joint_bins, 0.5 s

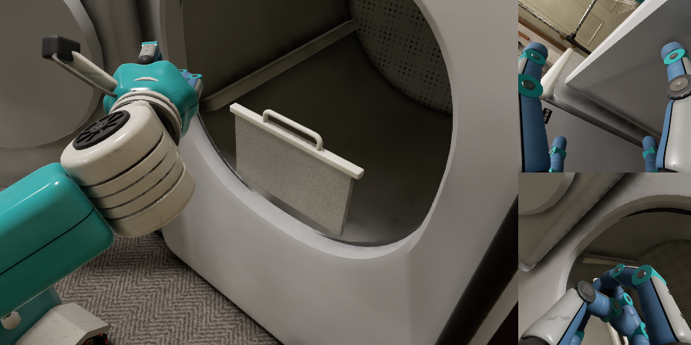R joints -21 13 42 127 102 -71 22, 316 -394 674, 79 58 -22, 60 -80 4, 0, tips 0 23 85, 4 0 116, 0 8 118, -4 0 116. L joints 42 24 0 112 -65 86 -138, 393 92 873, -30 -95 -7, -94 31 -13, 126, tips 0 73 123, 73 0 123, 0 -73 123, -73 0 123. Torso joints 198. Camera -7 -708 927, 64 37 -67, 51 -86 1

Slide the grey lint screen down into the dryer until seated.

150 168 108 133 38 133 195 0 128 128 128 128 128 128 128 128 128 128 128 128 128 128 128 128 128 128 128 255 128 128 128 128 128 128 128 128 128 128 128 128 128
